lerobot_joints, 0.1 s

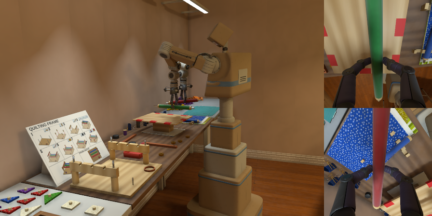R joints 100 1 -112 73 -72 16 19, 435 -101 183, 0 0 -100, -80 61 0, 21, tips 0 -18 144, 0 20 146. L joints 116 22 -128 119 -55 8 -81, 335 205 193, 0 0 -100, 12 -99 0, 21, tips 0 16 145, 0 -21 146. Torso joints 588. Base. Camera -733 1882 548, 57 -80 -18, -82 -57 -3
{"right_j1.pos": 100.2, "right_j2.pos": 1.3, "right_j3.pos": -112.3, "right_j4.pos": 72.8, "right_j5.pos": -71.6, "right_j6.pos": 15.6, "right_j7.pos": 19.4, "right_grip.pos": 16, "right_thumb_x.pos": 0.0, "right_thumb_y.pos": -17.8, "right_thumb_z.pos": 144.3, "right_index_x.pos": 0.0, "right_index_y.pos": 19.5, "right_index_z.pos": 145.9, "left_j1.pos": 116.2, "left_j2.pos": 21.9, "left_j3.pos": -127.6, "left_j4.pos": 119.2, "left_j5.pos": -55.3, "left_j6.pos": 8.2, "left_j7.pos": -81.0, "left_grip.pos": 16, "left_thumb_x.pos": 0.0, "left_thumb_y.pos": 16.4, "left_thumb_z.pos": 144.5, "left_index_x.pos": 0.0, "left_index_y.pos": -20.8, "left_index_z.pos": 146.0, "t1.pos": 588.0, "forward.pos": 0.0, "left.pos": 0.0, "turn_left.pos": 0.0}

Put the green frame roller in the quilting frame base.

{"right_j1.pos": 102.0, "right_j2.pos": -2.4, "right_j3.pos": -114.2, "right_j4.pos": 68.1, "right_j5.pos": -70.9, "right_j6.pos": 19.3, "right_j7.pos": 29.1, "right_grip.pos": 5, "right_thumb_x.pos": 0.0, "right_thumb_y.pos": 18.1, "right_thumb_z.pos": 122.4, "right_index_x.pos": 0.0, "right_index_y.pos": -32.9, "right_index_z.pos": 105.6, "left_j1.pos": 116.8, "left_j2.pos": 22.0, "left_j3.pos": -127.4, "left_j4.pos": 119.4, "left_j5.pos": -55.5, "left_j6.pos": 8.8, "left_j7.pos": -80.8, "left_grip.pos": 5, "left_thumb_x.pos": 0.0, "left_thumb_y.pos": -18.9, "left_thumb_z.pos": 122.0, "left_index_x.pos": 0.0, "left_index_y.pos": 32.7, "left_index_z.pos": 105.5, "t1.pos": 584.1, "forward.pos": 0.0, "left.pos": -0.1, "turn_left.pos": 0.0}
